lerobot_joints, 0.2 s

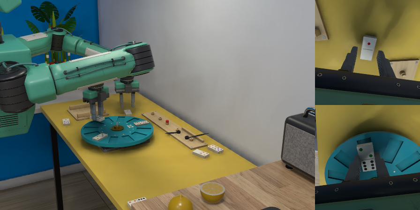R joints 99 4 -106 104 -86 73 -17, 444 92 838, 0 -1 -100, 90 43 0, 29. L joints 92 40 -106 88 92 -75 -56, 651 244 803, 0 0 -100, 97 -24 0, 42. Torso joints 542. Base. Camera -94 -1458 1461, 44 83 -33, 88 -47 0
{"right_j1.pos": 98.6, "right_j2.pos": 4.5, "right_j3.pos": -106.3, "right_j4.pos": 104.2, "right_j5.pos": -85.7, "right_j6.pos": 73.2, "right_j7.pos": -17.3, "right_grip.pos": 26, "left_j1.pos": 91.9, "left_j2.pos": 39.9, "left_j3.pos": -105.9, "left_j4.pos": 87.8, "left_j5.pos": 91.6, "left_j6.pos": -75.5, "left_j7.pos": -56.4, "left_grip.pos": 38, "t1.pos": 542.1, "forward.pos": 0.0, "left.pos": 0.0, "turn_left.pos": 0.0}

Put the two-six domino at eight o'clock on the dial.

{"right_j1.pos": 97.3, "right_j2.pos": 3.8, "right_j3.pos": -106.9, "right_j4.pos": 103.7, "right_j5.pos": -87.0, "right_j6.pos": 72.3, "right_j7.pos": -20.8, "right_grip.pos": 14, "left_j1.pos": 91.9, "left_j2.pos": 39.8, "left_j3.pos": -105.9, "left_j4.pos": 87.9, "left_j5.pos": 91.6, "left_j6.pos": -75.5, "left_j7.pos": -56.4, "left_grip.pos": 38, "t1.pos": 542.2, "forward.pos": 0.0, "left.pos": 0.0, "turn_left.pos": 0.0}
